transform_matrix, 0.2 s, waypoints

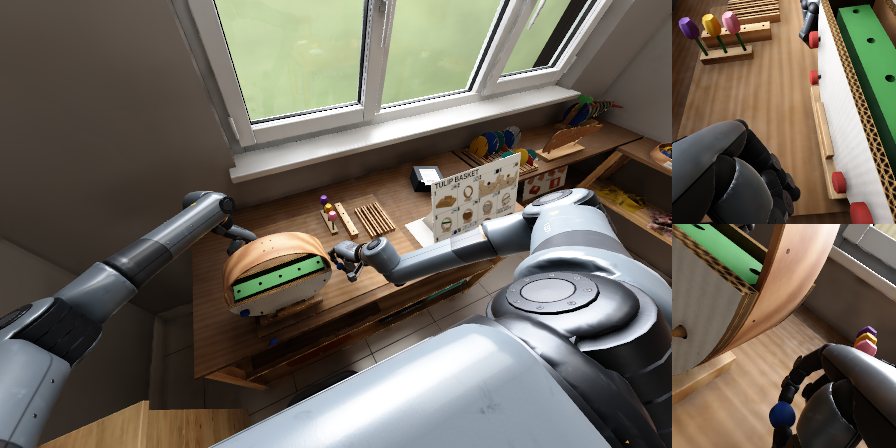R 461 -184 60, 2 14 -99, 96 26 5, 9, tips 17 28 107, 25 62 109, 6 45 65, -13 42 58. L 553 101 120, -46 30 -83, -29 84 46, 0, tips 24 -43 81, 23 -47 124, 6 -44 75, -13 -40 67. Base. Head -22 51. Camera 121 -29 744, 59 -24 -77, -38 -93 0
right matrix: -0.263 0.965 0.017 0.461 0.957 0.258 0.136 -0.184 0.126 0.052 -0.991 0.060; gripper: 0.009; thumb: 0.017 0.028 0.107; index: 0.025 0.062 0.109; middle: 0.006 0.045 0.065; ring: -0.013 0.042 0.058
left matrix: -0.836 -0.294 -0.464 0.553 -0.459 0.838 0.296 0.101 0.302 0.461 -0.835 0.120; gripper: 0.000; thumb: 0.024 -0.043 0.081; index: 0.023 -0.047 0.124; middle: 0.006 -0.044 0.075; ring: -0.013 -0.040 0.067
base: 0.000 0.000 0.000
head: -0.386 0.885

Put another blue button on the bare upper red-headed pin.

right matrix: -0.263 0.965 0.017 0.461 0.957 0.258 0.135 -0.184 0.126 0.052 -0.991 0.060; gripper: 0.000; thumb: 0.018 0.029 0.106; index: 0.025 0.057 0.107; ring: -0.013 0.042 0.059
left matrix: -0.835 -0.294 -0.464 0.553 -0.459 0.838 0.296 0.101 0.302 0.461 -0.835 0.120; thumb: 0.024 -0.044 0.080; index: 0.023 -0.048 0.124; middle: 0.006 -0.043 0.076
base: 0.000 0.000 -0.001
head: -0.385 0.886
